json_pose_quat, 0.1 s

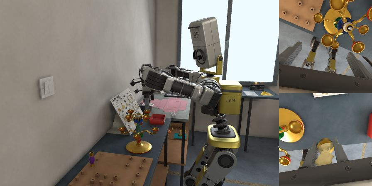R 440 -136 197, 0 -1 -100, 10 -99 0, 35. L 390 103 310, 0 1 -100, 18 -98 -1, 110. Base. Camera 126 1268 674, 25 -94 -24, -97 -25 -1
{"right": {"position": [0.440, -0.136, 0.197], "rotation": [0.002, 0.999, 0.051, -0.001], "gripper": 0.035}, "left": {"position": [0.390, 0.103, 0.310], "rotation": [0.004, -0.996, -0.090, 0.001], "gripper": 0.110}, "base": [0.000, 0.000, 0.000]}

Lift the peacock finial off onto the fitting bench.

{"right": {"position": [0.438, -0.157, 0.165], "rotation": [0.002, 1.000, -0.023, -0.001], "gripper": 0.025}, "left": {"position": [0.402, 0.067, 0.305], "rotation": [0.002, -0.996, -0.090, -0.001]}}
